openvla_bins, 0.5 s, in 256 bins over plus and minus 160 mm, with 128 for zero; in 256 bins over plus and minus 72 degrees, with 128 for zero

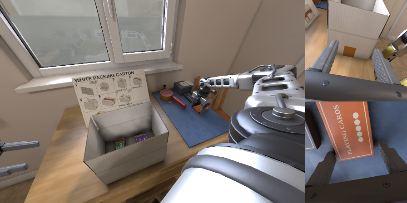R 313 55 718, 0 79 61, 42 56 -72, 75. L -371 160 303, 90 -1 43, 36 57 -74, 60. Base. Head -42 38. Camera 512, 0 -79 -62

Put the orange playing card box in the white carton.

128 116 118 128 128 128 115 128 128 128 128 128 128 139 128 128 128 128 128
